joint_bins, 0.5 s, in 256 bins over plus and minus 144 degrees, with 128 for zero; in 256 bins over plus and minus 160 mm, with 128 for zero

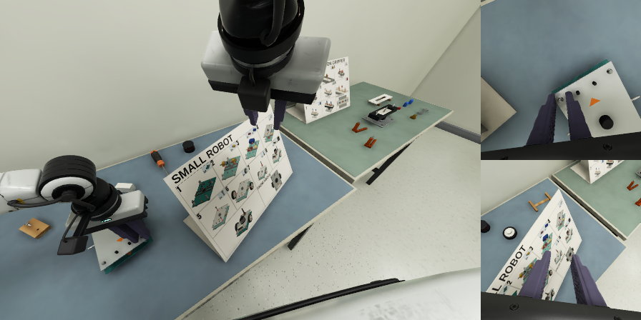R joints 136 24 -98 116 -79 99 117, 416 -123 1203, 50 -29 -82, -51 -86 0, 36. L joints 92 57 -105 124 -97 78 -104, 363 224 910, 0 0 -100, -13 99 0, 18. Torso joints 407. Base. Camera 149 -16 1378, 68 -14 -72, -20 -98 0

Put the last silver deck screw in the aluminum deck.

128 128 128 128 128 128 128 72 130 128 130 127 131 130 130 35 128 128 128 128
